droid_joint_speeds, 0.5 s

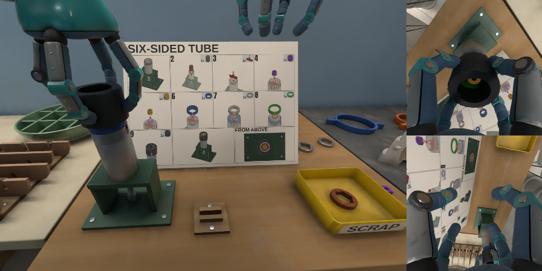R joints 102 64 -86 105 -70 85 109, 439 -220 293, -1 0 -100, -66 75 1, 63, tips 0 -38 123, 38 0 123, 0 38 123, -38 0 123. L joints 89 33 -74 102 -87 89 164, 399 46 207, 0 0 -100, 21 98 0, 51, tips 0 32 123, 32 0 122, 0 -33 122, -32 0 122. Torso joints 475. Base. Head -16 32. Camera 163 -25 290, 81 -23 -53, -28 -96 0

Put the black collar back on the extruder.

[0.00, 0.00, 0.00, 0.00, 0.00, 0.00, 0.00, 0.51, 0.000, 0.000, 0.000, 0.000, 0.000, 0.000, 0.000, 0.000, 0.000, 0.000, 0.000, 0.000, -0.05, -0.02, -0.04, -0.02, -0.06, -0.04, -0.15, 0.71, 0.000, 0.000, 0.000, 0.000, 0.000, 0.000, 0.000, 0.000, 0.002, 0.000, 0.002, 0.000, 0.000, 0.000, 0.000, 0.000, 0.00, 0.00]
